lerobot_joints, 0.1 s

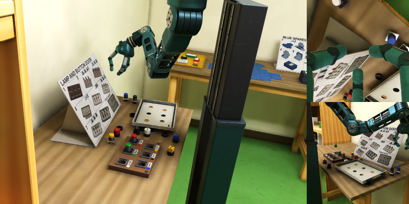R joints 78 36 82 54 -94 135, 319 -450 169, 31 13 -94, -94 21 -27, 41, tips 0 -29 152, 25 14 152, -25 14 153. Torso joints 744. Base. Camera 251 1057 696, -8 -91 -42, -99 5 9
{"j1.pos": 77.6, "j2.pos": 36.1, "j3.pos": 82.5, "j4.pos": 54.2, "j5.pos": -94.1, "j6.pos": 134.5, "grip.pos": 28, "thumb_x.pos": 0.0, "thumb_y.pos": -28.7, "thumb_z.pos": 152.4, "index_x.pos": 24.6, "index_y.pos": 14.2, "index_z.pos": 151.9, "middle_x.pos": -25.1, "middle_y.pos": 14.5, "middle_z.pos": 152.6, "t1.pos": 744.5, "forward.pos": 0.0, "left.pos": 0.0, "turn_left.pos": 0.0}

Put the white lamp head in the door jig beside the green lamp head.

{"j1.pos": 71.5, "j2.pos": 41.3, "j3.pos": 70.9, "j4.pos": 43.6, "j5.pos": -83.4, "j6.pos": 134.3, "grip.pos": 27, "thumb_x.pos": 0.0, "thumb_y.pos": -27.9, "thumb_z.pos": 152.5, "index_x.pos": 24.5, "index_y.pos": 14.5, "index_z.pos": 151.9, "middle_x.pos": -25.2, "middle_y.pos": 14.7, "middle_z.pos": 152.6, "t1.pos": 744.4, "forward.pos": 0.0, "left.pos": 0.0, "turn_left.pos": 0.0}
